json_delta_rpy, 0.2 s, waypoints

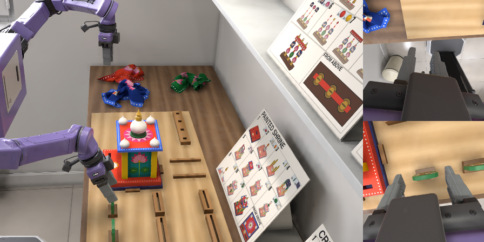R 477 -295 105, 42 3 -91, 7 -100 0, 73. L 428 287 299, 0 0 -100, -17 -99 0, 29. Base. Camera 564 -1438 1012, 9 86 -50, 100 -7 6

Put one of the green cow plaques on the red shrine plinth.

{"right": {"position": {"x": 1.0, "y": -0.5, "z": -25.1}}, "left": {"position": {"x": 0.3, "y": 0.1, "z": -0.2}}}
